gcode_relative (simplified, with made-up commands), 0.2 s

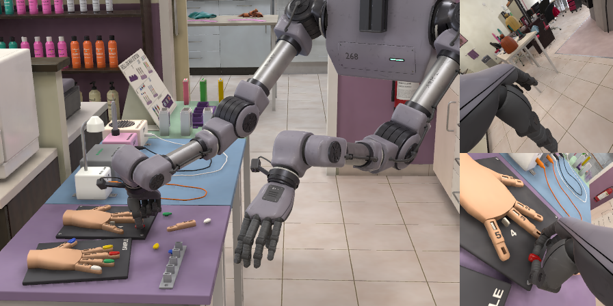R 499 -453 14, 5 12 -99, -84 -52 -11, 1, tips 15 34 108, 22 55 110, 5 44 68, -11 41 61, -27 38 55. L 675 18 139, 14 -4 -99, -99 -11 -14, 96, tips 15 12 123, 26 -105 124, 5 -106 125, -16 -106 122, -40 -102 103. Base. Camera 1730 704 739, -78 -55 -30, -57 82 -2

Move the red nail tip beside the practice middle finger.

T1 G91 G1 X0.1 Y0.1 Z-1.1 A0.0 B0.0 C0.0 S0.2
